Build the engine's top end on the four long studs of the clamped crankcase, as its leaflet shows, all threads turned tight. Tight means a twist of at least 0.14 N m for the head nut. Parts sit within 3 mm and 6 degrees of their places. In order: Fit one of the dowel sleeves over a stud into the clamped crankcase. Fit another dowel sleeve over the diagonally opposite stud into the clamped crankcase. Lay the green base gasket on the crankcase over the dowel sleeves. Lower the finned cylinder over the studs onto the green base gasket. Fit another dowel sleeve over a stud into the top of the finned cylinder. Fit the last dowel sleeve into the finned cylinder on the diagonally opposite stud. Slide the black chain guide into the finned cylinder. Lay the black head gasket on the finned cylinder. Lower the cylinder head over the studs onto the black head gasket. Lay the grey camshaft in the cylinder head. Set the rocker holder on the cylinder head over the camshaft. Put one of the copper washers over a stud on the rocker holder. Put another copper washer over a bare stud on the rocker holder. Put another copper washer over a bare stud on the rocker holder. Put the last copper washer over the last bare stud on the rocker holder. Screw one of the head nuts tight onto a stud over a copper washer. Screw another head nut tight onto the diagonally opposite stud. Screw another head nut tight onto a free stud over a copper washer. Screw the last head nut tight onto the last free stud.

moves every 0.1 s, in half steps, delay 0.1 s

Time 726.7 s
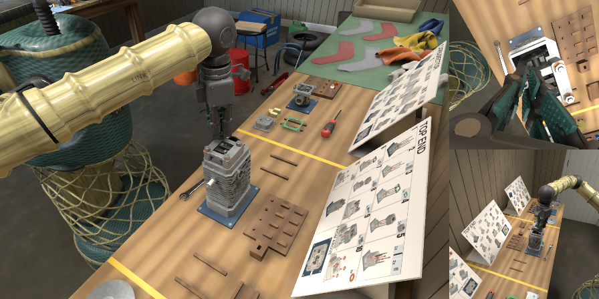C541 R491604389500600500529500404006e395564318

hold
hold
R500500502500540500500
R500498502500582500500e493482505
R500498502498598500500
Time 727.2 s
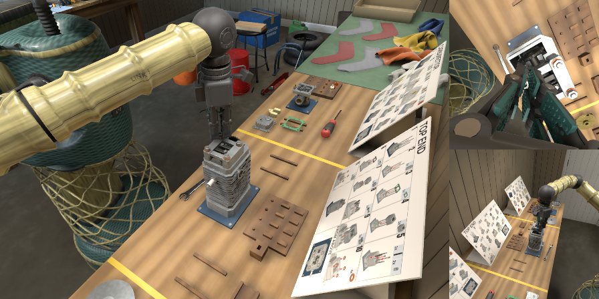C541 R491604389500600500508500400006e395563318

R500498502500602500500e493478507
R500498502500602500500
R500498502500602500500e491474509
R500498502500602500500
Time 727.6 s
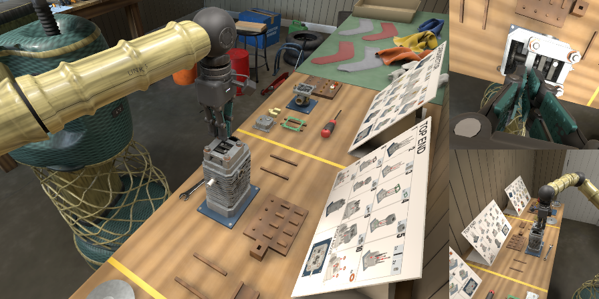C541 R491604389500600500436500423006e393558320

R500498502500604500500e493472511
R500498502500604500500
R500498502500602500500e493472513
R500498502500602500500
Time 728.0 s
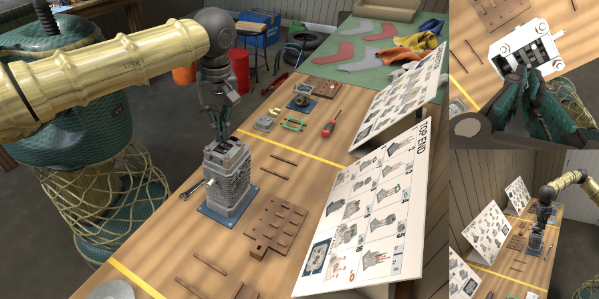C541 R491604389500600500400500491006e391551322

R500498502500602500500e493472513
R500498502500602500500
R500498502500604500500e492466517
R500498502500608502500
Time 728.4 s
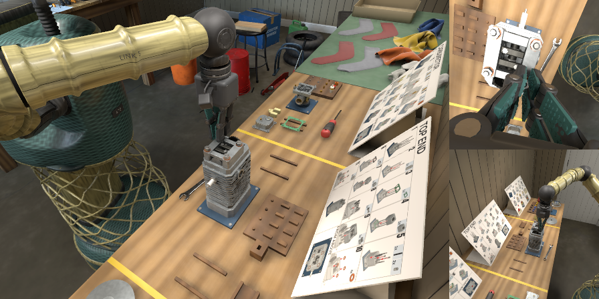C541 R491604389500600500423500564006e389545325

R500498502500608500500e492464521
R500498502500608500500
R500498502500608500500e491462525
R500498502500608500500
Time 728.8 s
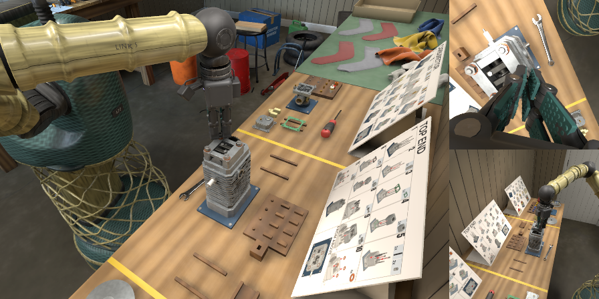C541 R491604389500600500495500600006e386537329

R500498502500608500500e491458531
R500498502500608502500
R500498502500608502500e492454537
R500498502500610500500
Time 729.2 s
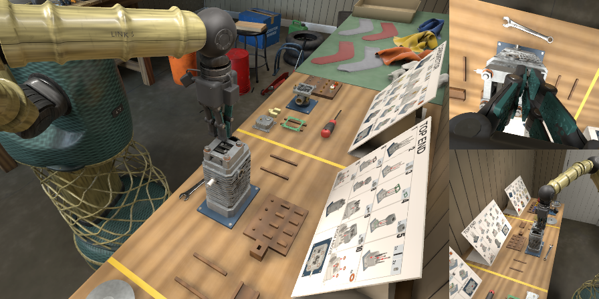C541 R491604389499600501570500571006e384527336

R500500502500612500500e491450547
R500500502498614500500e493450552
R500500502498608500500
R500500502500602502500e496450558
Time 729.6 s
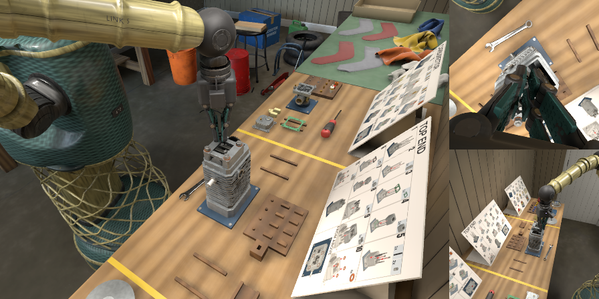C541 R491604389500600500600500494006e382516346

R500498502500572502500
R500498502500532500500
hold
hold
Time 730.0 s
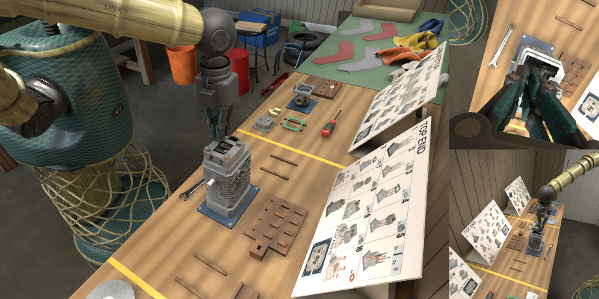C541 R491604389500600501588500452006e381509355

R500498502500498500515
R500498502500490500500
R500500502500454500500e503524470
R500500500500418500500e505544448
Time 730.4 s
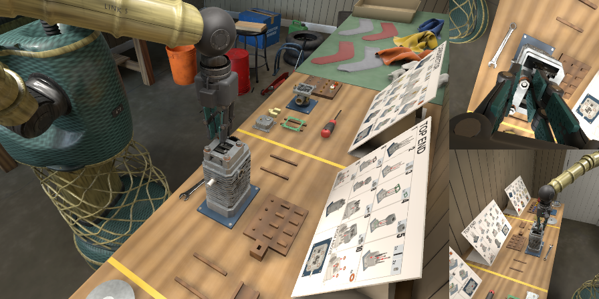C541 R491604389500600500591500459021e381509355

R500502498500400500500e506552442
R500500500500392500500e508554444
R500500502500390500500
R500500502500388500500e511550453
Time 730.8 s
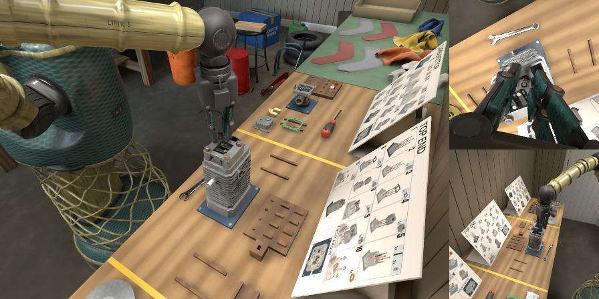C541 R491604389500600500594500535021e382519343

R500500500500388500500
R500502500500390500500e512550461
R500500502500390500500
R500500500500392500500e513544471
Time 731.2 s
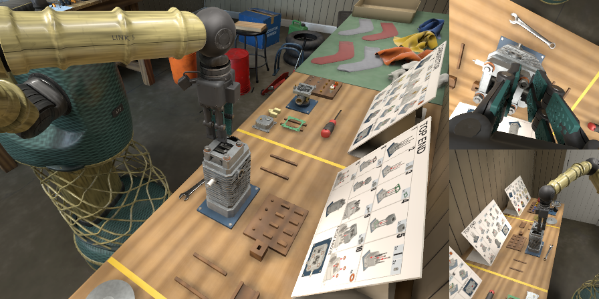C541 R491604389500600500536500593021e385530334

R500500502500394500500
R500502502500394500500e513540475
R500500502500394500500
R500500500500394500500e512540479
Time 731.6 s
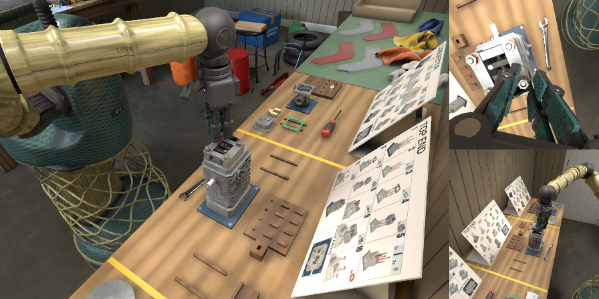C541 R490604389500600500456500590021e387539328

R500500500500394500500
R500500500500394500500e512536483
R500498502500394500500
R502500502500394500500e511532487
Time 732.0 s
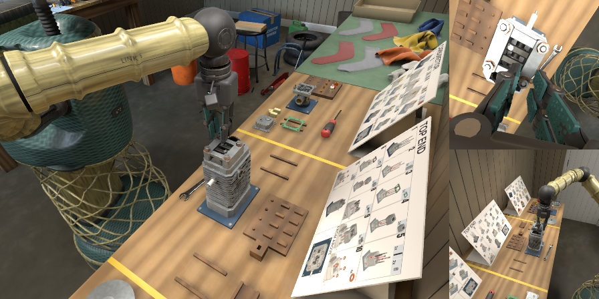C541 R490604389500600500405500530021e389547324

R500500502500394500500
R500502500500396500500e511532487
R500500500500398500500
R500500502500398500500e511528491
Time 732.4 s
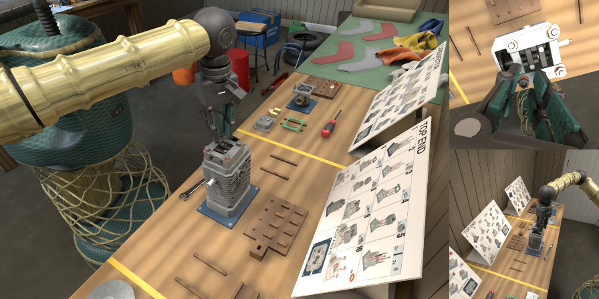C541 R491604389499600500412500452021e392554321

R500500502500398500500
R500500500500398500500e509526491
R500500500500400500500
R500500502500410500500e509524493
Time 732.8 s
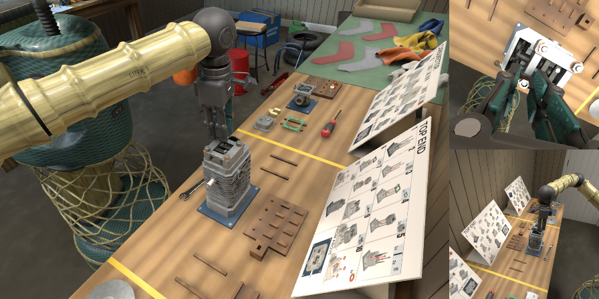C541 R491604389500600500471500404021e394559319

R500500502500448500500
R500500500500484500479
hold
R500500502500512500500
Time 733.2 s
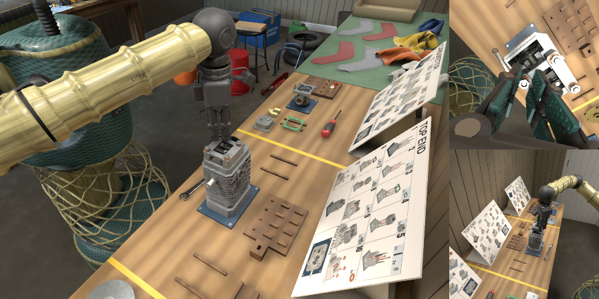C541 R491604389500600500503500400010e395563318

R500500502500548500500
R500500502500584500500e493480505
R500500502500598500500
R500500502500600500500e493476509
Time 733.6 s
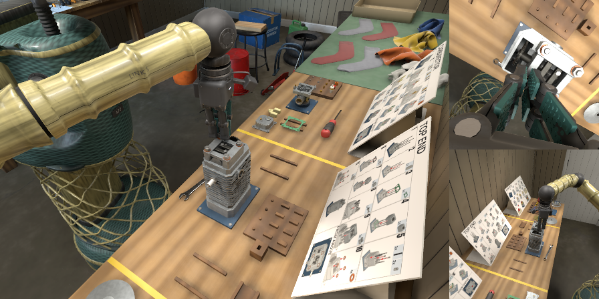C541 R491604389500600500460500408006e394560319

R500500502500602500500
R500500502500602500500e493476509
R500500502500604500500
R500500502500604500500e493472511
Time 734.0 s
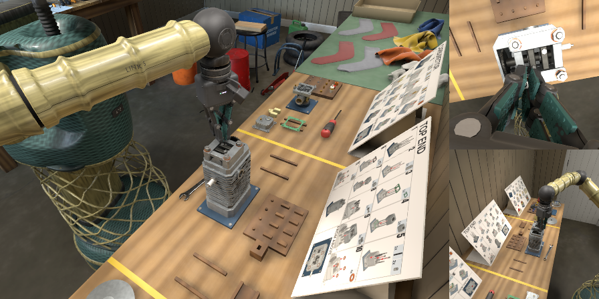C541 R491604389500600500407500462006e392554321

R500500502500604502500
R500500502500606502500e492470515
R500500502498606500500
R500500502500606500500e490468515
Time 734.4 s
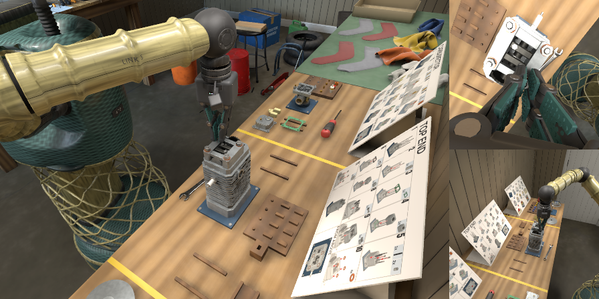C541 R491604389500600500409500541006e390548323

R500500502500606500500
R500500502500606500500e492466519
R500500502500606500500
R500500502500606500500e492464523
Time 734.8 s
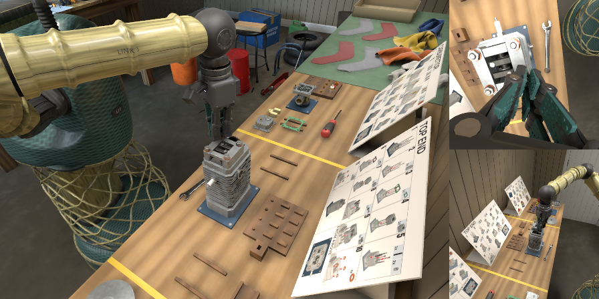C541 R491604389500600500467500594006e387540327

R500500502500606502500
R500500502500606502500e491462527
R500500502500606500500
R500500502500606500500e491456533
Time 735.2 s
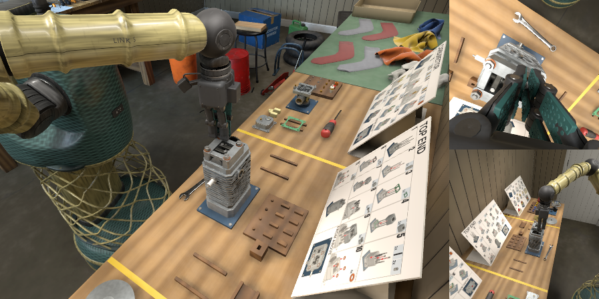C541 R491604389500600500546500589006e385532333

R500500502500608500500e492456535
R500500502500610500500e492452541
R500500502500612502500e493450550
R500500502500610502500e492450554
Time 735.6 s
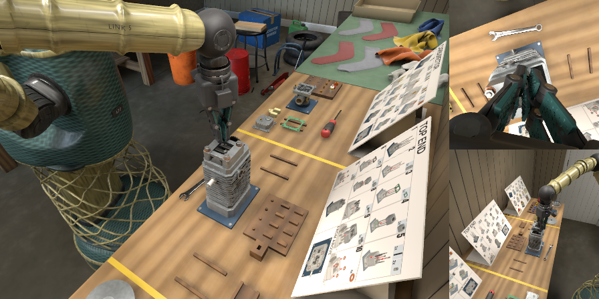C541 R491604389500600500597500526006e383522341

R500500502500606500500e494450556
R500500502500592500500
R500500502500552500500e499474530
hold
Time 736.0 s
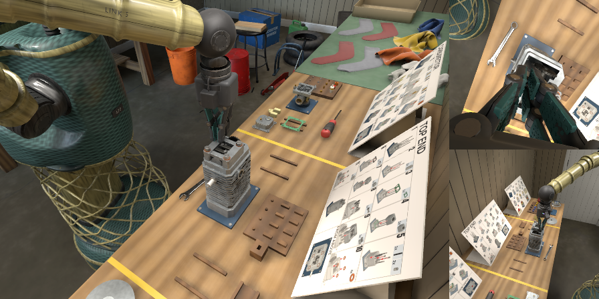C541 R491604389500600500589500455006e381511353

R500500502500502500500
hold
hold
R500500502500500500500
hold
